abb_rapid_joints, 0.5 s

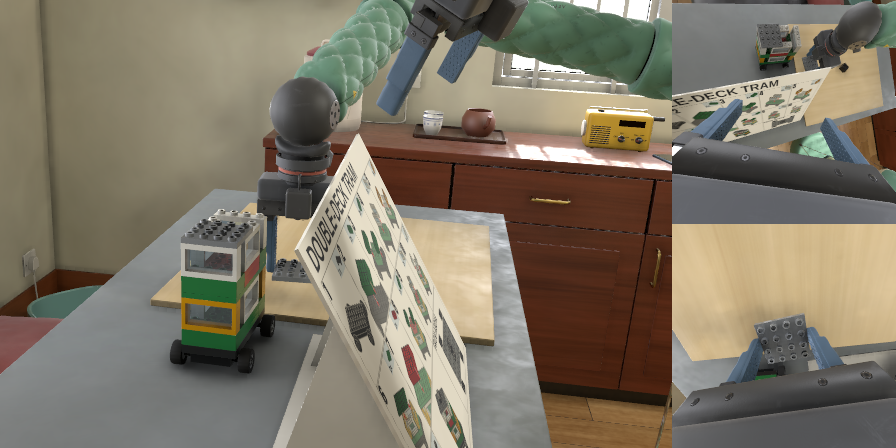R joints 104 18 -113 83 -75 74 164, 864 31 64, 0 0 -100, -98 22 0, 63. L joints 96 60 -72 103 105 -83 6, 789 306 348, 26 -43 -87, -67 -73 16, 110. Torso joints 602. Base. Camera 997 1032 440, -17 -94 -30, -99 16 5
T_ROB_R: MoveAbsJ [103.6,17.7,-112.5,83.2,-75.1,73.5,163.6], vmax, fine, tool0;
T_ROB_R: g_MoveTo 62.8;
T_ROB_L: MoveAbsJ [96.1,59.7,-71.8,102.8,105.0,-82.8,5.9], vmax, fine, tool0;
T_ROB_L: g_MoveTo 110.0;
Set_torso [601.8];
Set_base [0.0,0.0,0.0];

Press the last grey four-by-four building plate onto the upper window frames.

T_ROB_R: MoveAbsJ [107.7,14.9,-109.2,74.8,-69.7,80.7,161.4], vmax, fine, tool0;
T_ROB_R: g_MoveTo 49.8;
T_ROB_L: MoveAbsJ [96.0,59.7,-71.8,102.7,104.9,-82.7,5.8], vmax, fine, tool0;
Set_torso [603.1];
